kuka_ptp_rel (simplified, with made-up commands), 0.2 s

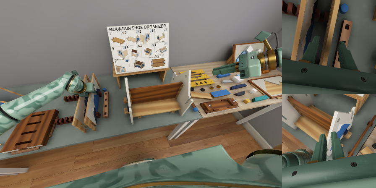R joints 34 116 -45 116 -35 44 -81, 398 -413 361, 54 54 -65, 71 -71 0, 12. L joints 65 43 -73 94 -158 83 30, 577 236 150, 46 0 -89, 1 -100 0, 40. Torso joints 377. Base. Camera 127 -15 628, 61 -12 -78, -19 -98 0

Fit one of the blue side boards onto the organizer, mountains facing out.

L: PTP_REL {A1 -1.36, A2 -0.87, A3 0.02, A4 -2.04, A5 -0.31, A6 -2.09, A7 0.25}
